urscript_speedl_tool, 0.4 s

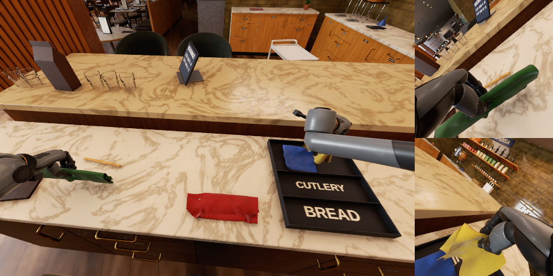R 482 464 469, 33 93 15, 84 -36 40, 0, tips 15 36 124, 24 50 125, 6 53 125, -13 48 121. L -511 529 340, -1 100 3, -9 3 -100, 0, tips 17 -36 122, 24 -52 125, 6 -51 123, -13 -51 121. Base. Head 6 46. Camera 641, 0 72 70, 100 0 0

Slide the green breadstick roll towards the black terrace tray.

speedl(in_tool([-0.057, 0.113, 0.060, -0.21, -0.26, 0.57]), a=5) # right
rq_move(255) # right
set_thumb([0.000, 0.000, 0.000]) # right
set_index([0.000, 0.000, 0.000]) # right
set_middle([0.000, 0.000, 0.000]) # right
set_ring([0.000, 0.000, 0.000]) # right
speedl(in_tool([0.000, 0.000, 0.000, 0.00, 0.00, 0.00]), a=5) # left
rq_move(255) # left
set_thumb([0.000, 0.000, 0.000]) # left
set_index([0.000, 0.000, 0.000]) # left
set_middle([0.000, 0.000, 0.000]) # left
set_ring([0.000, 0.000, 0.000]) # left
set_base([0.000, 0.000, 0.000])
set_head([0.00, 0.00])
